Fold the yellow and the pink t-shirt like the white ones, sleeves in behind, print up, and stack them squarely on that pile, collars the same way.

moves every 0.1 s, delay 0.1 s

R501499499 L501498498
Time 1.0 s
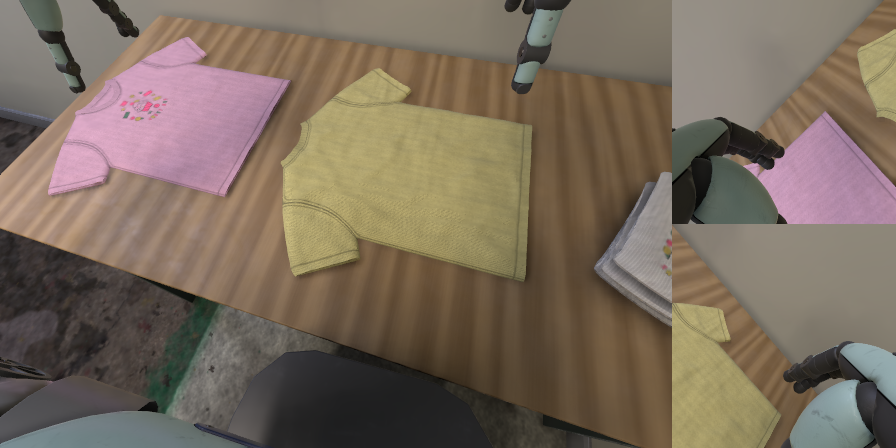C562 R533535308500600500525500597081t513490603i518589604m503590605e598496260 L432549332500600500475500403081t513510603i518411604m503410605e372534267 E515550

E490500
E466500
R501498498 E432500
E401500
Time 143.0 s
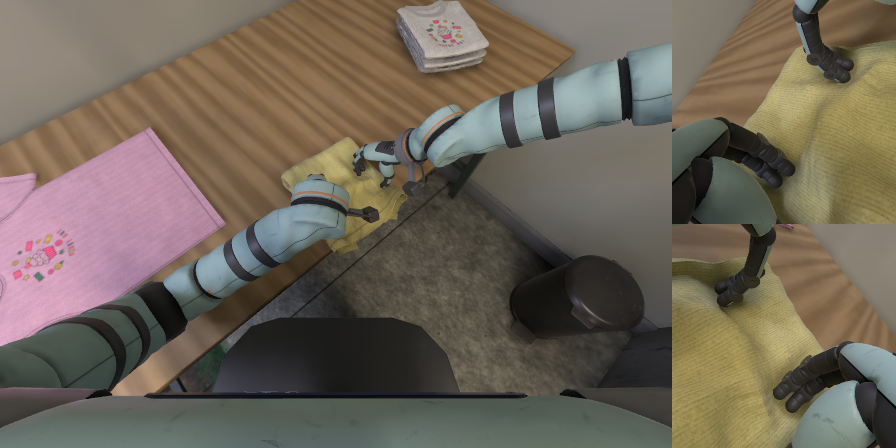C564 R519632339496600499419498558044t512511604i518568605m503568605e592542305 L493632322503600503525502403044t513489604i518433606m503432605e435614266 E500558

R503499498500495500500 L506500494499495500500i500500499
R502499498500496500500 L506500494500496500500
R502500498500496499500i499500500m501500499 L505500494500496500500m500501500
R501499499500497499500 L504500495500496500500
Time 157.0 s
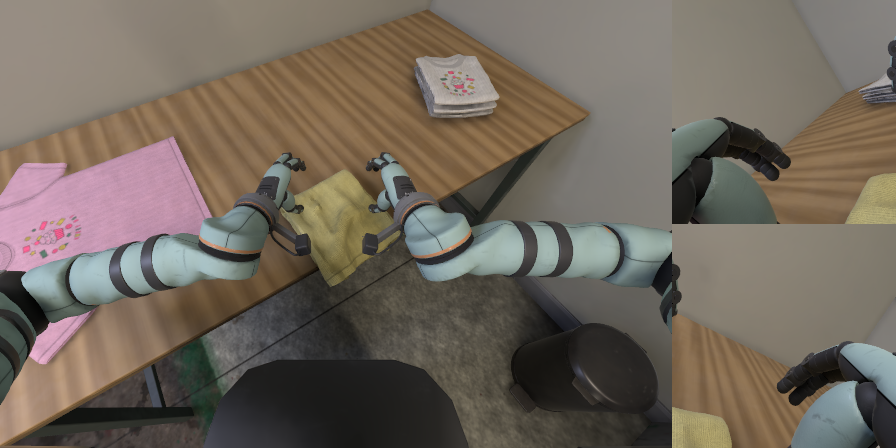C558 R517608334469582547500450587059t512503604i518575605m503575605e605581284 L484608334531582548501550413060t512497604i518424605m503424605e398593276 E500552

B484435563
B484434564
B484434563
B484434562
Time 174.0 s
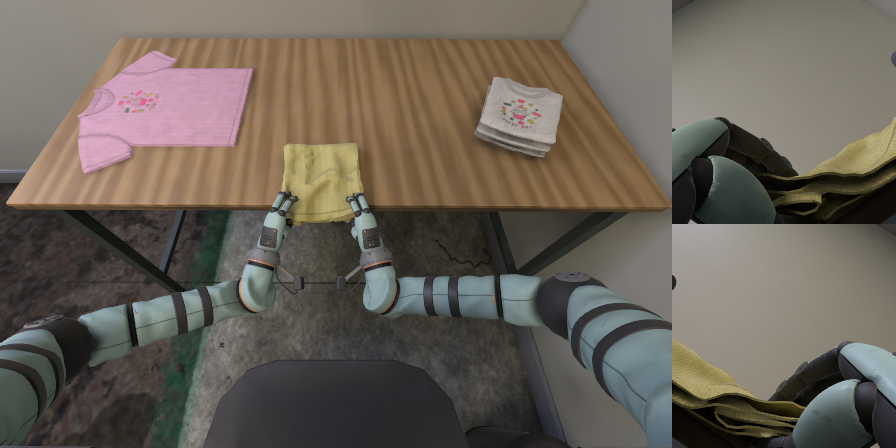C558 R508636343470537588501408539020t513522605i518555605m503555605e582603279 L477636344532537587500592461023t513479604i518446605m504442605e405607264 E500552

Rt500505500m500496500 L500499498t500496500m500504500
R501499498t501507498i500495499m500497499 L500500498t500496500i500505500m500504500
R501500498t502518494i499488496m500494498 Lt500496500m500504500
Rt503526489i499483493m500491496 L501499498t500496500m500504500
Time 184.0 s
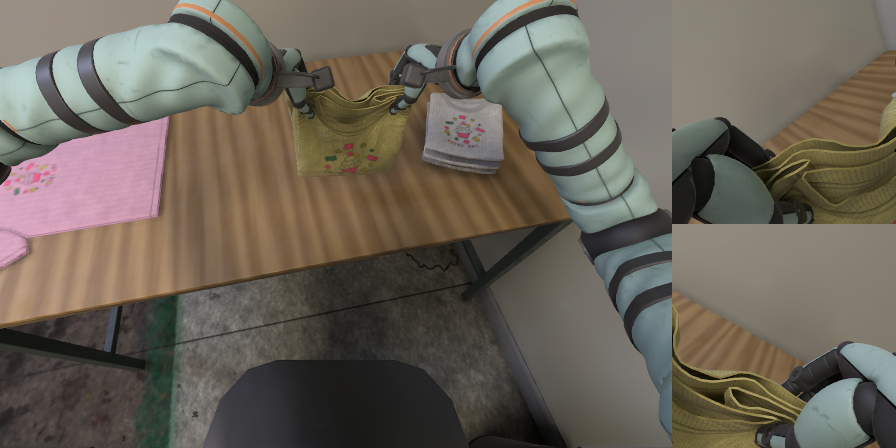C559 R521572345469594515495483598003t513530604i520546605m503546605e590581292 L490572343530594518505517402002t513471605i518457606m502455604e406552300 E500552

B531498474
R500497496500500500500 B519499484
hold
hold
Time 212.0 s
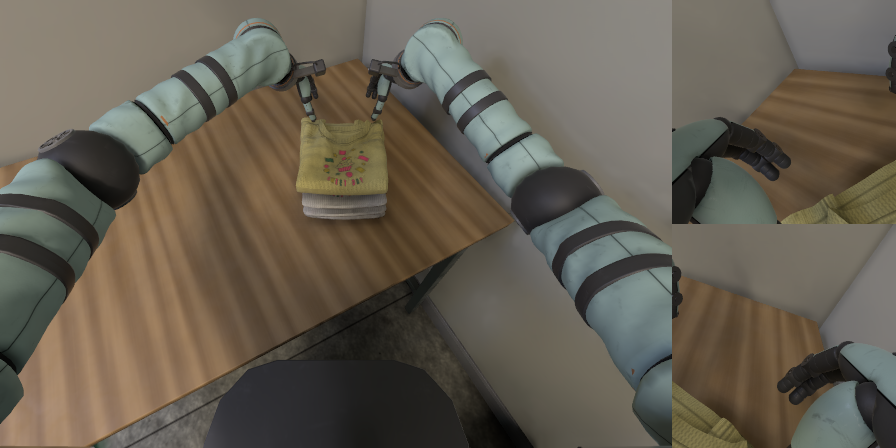C559 R520606391469595497496502600062t512502605i518576606m503576605e568576303 L487606390531595498504497400062t513498605i518424605m503424605e430566306 E500552

R500485495503500500500t501505500i500498500m500498500 L500484495504500500500
R500484492504500500500t500502500i500499500 L500484492503500500500t500498500m500501500
R501483486504500501500t500503500i500498500 L501483486503500500500t500496500i500504500
R501481481504500501500t500507500i500495500m500497500 L501482481504500500500t500498500i500502500m500502500
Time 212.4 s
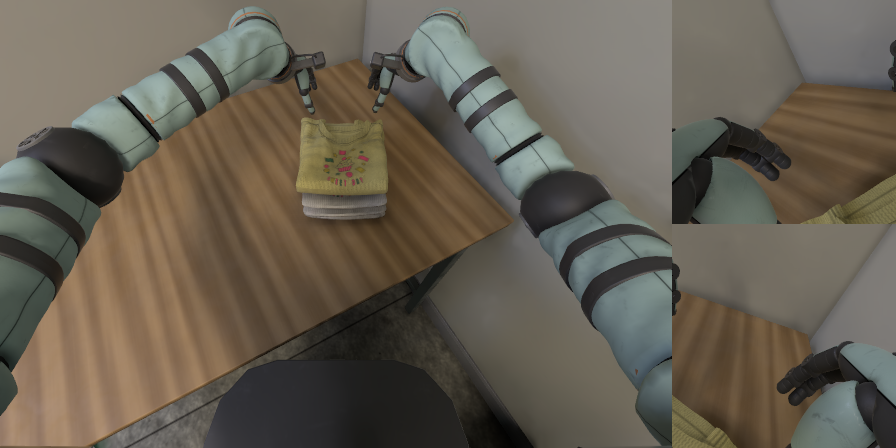C559 R520600389469595503497496600058t513505605i518575605m503575605e571577302 L487600388531595504504503400060t513497604i518425605m503424605e426564306 E500552

R501481478503500500500t500501500i500499500m500499500 L501482478504500500500t500497500i500503500e482496496
R500482476503500500500t500505500i500497500m500497500 L501481476504500500500t500499500i500501500m500502500
R500483475504499500500t500498500i500501500m500499500 L501482475503501500500t500496500i500503500
R501484476503499500500t500499500 L501483476503501500500t500499500i500501500m500502500
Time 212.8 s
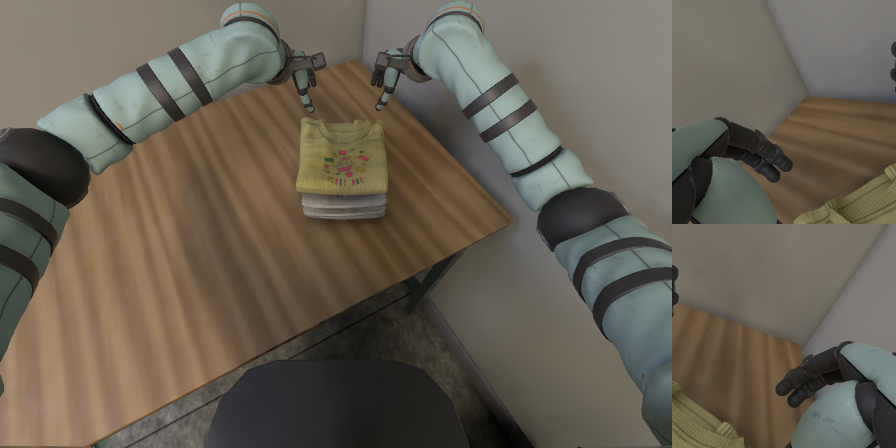C559 R521593380468595508497490599051t513509605i518572606m503572605e577581299 L488592379531595510504509401055t513494604i518428605m503426605e418563304 E500552

R501485478502500500500i500499500m500499500 L501486478503500500500t500496500i500502500
R501487481502500501500t500501500 L500488481t500499500i500501500m500503500
R500491486t500504500 L500490486501500500500i500500501m500502500
R500494490501500500500t500501500m500499500 L500493490i500499500
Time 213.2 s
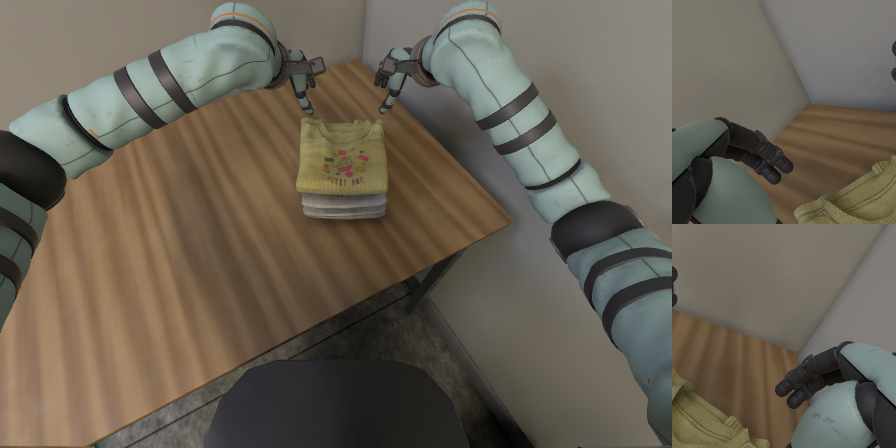C559 R521587371468594512497486599051t513508605i518571606m503572605e582584296 L488587370531594514504513401050t513491605i518430605m503429605e412562302 E500552

R500496495
L500498498
R500498499t500499500
hold
hold
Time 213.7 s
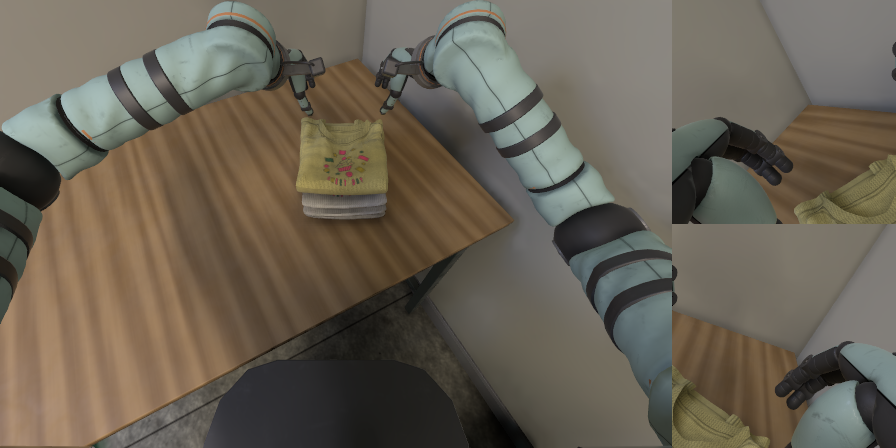C559 R521586370468594513497485599050t513509605i518571606m503571605e583584295 L488586368531594514504513401050t513492605i518429605m503429606e411561302 E500552

hold
R500495498 L500495499
R500487498e499487499 L500487498501500500500e505498497
R500478498e499476497 L500478498e508494494
R499473498e498471496 L500474497e510490493
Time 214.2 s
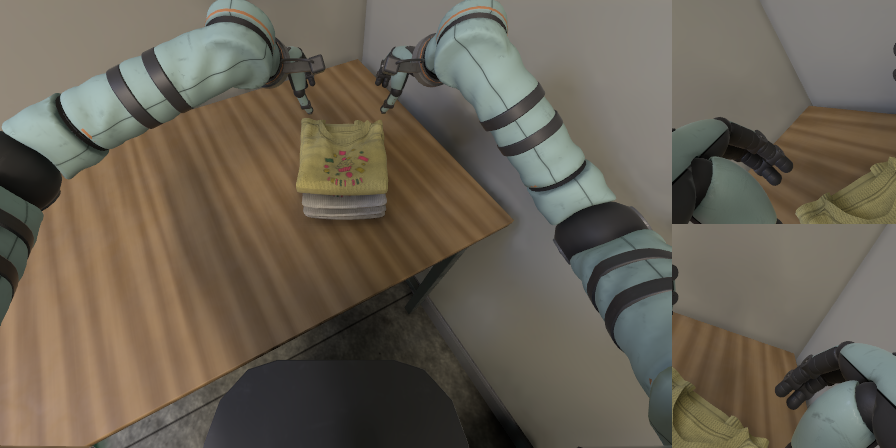C558 R521585370468594513497486599050t513509605i518571606m503571605e583583295 L488585369531594514504514401050t513492605i518429605m503429606e412562302 E500552

R500476498e498473497 L500477497e510491494
R500481499e498477496 L500481499e510492494
R500489500e497482495 L500489501e510496494
R500497501 L500497501e509503496
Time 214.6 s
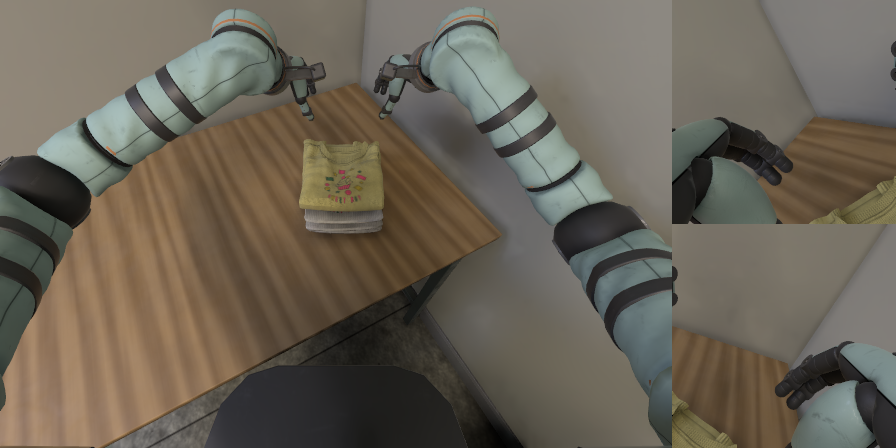C556 R521586375468594513497485599050t513509605i518571606m503571605e583582299 L488585374531594515504514401050t513492605i518429605m503429606e415569304 E500552

L500501500500500500500e505506499
hold
hold
hold
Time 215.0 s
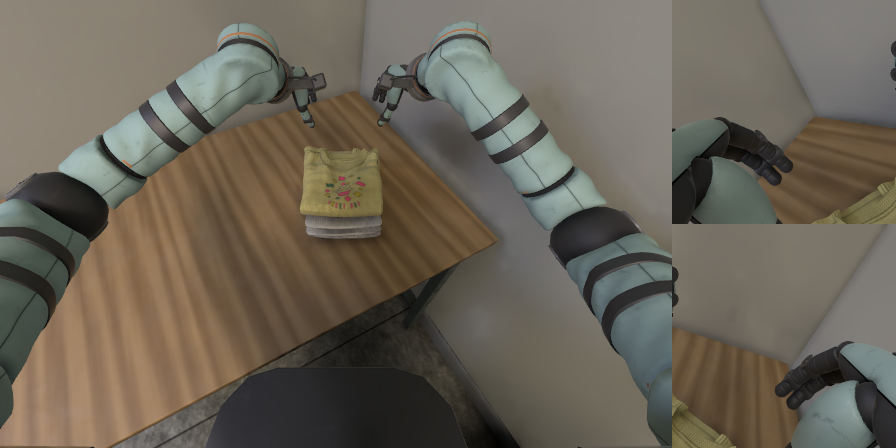C556 R521588376468594512497486599050t513509605i518571606m503571605e583583299 L488588375531594514503514401050t513492605i518429605m503429606e417572303 E500552

B499501501
B496508504
B490519509
B483531515
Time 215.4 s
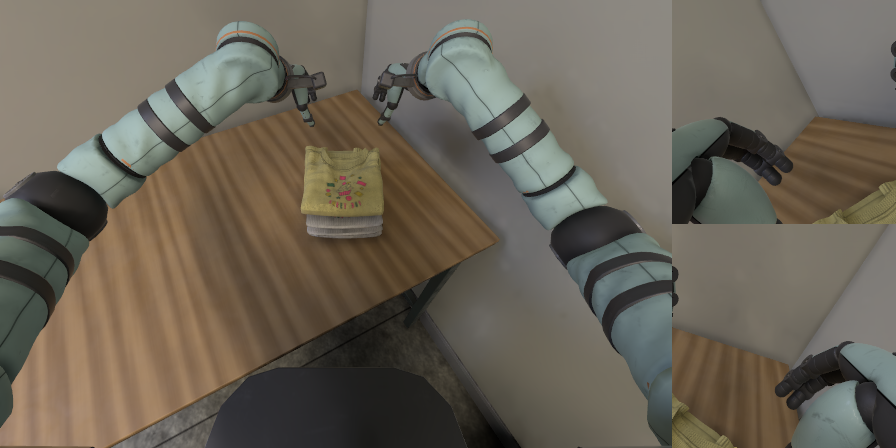C556 R521588376468594513497486599050t513509605i518571606m503571605e581583298 L488588375530594514503514401050t513492605i518429605m503429606e415572303 E500552

B477540520
L492496495 B473547523
B470552525
B470553526
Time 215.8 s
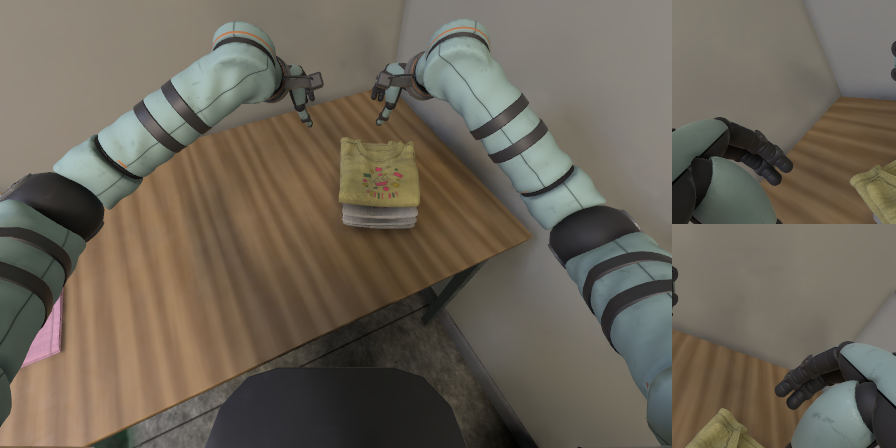C556 R520588375468594513497486599050t513509605i518571606m503571605e578583297 L487588374530594514504514401050t513492605i518429605m503429606e411572300 E500552

B471551525
B474546523
B478539519
B483530514
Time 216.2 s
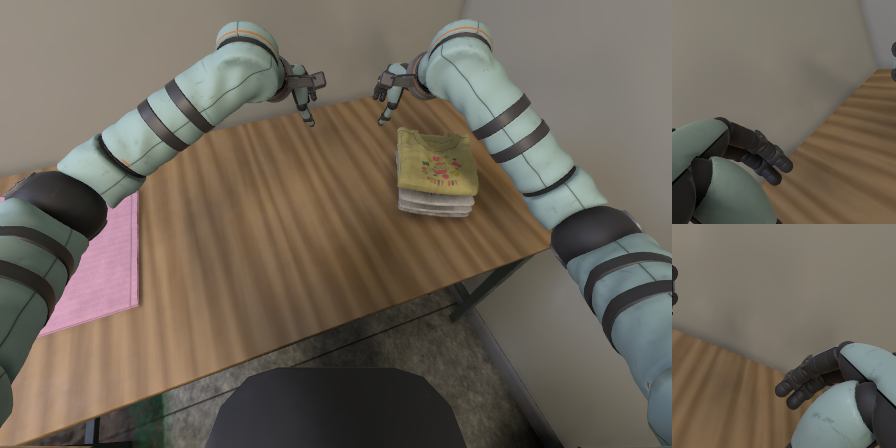C556 R521588376468594513497485599050t513509605i518571606m503571605e584583299 L488588375531594514504514401050t513492605i518429605m503429606e418572304 E500552

B489519509
hold
B499506503
B500514507
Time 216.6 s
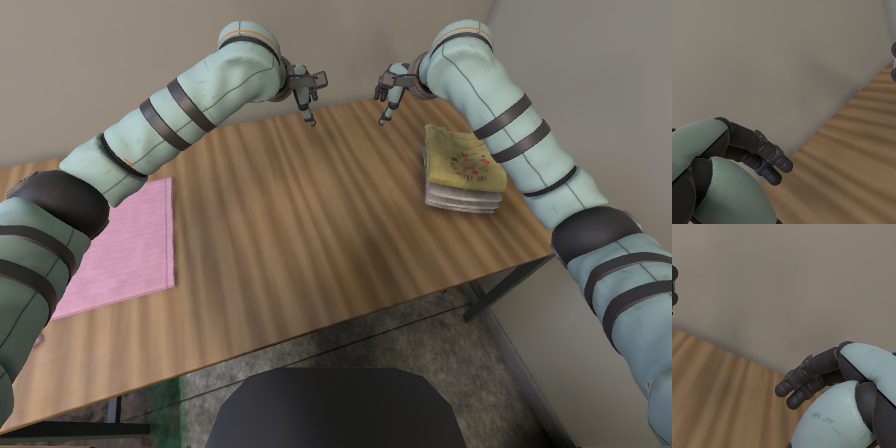C555 R522587377469594513497485599050t513509605i518571606m503571605e586583300 L489587376531594515504514401050t513492605i518429605m503429606e420572305 E500552

B499524511
L489497497500500499500 B498533515
L489497496 B496543519
B495550523
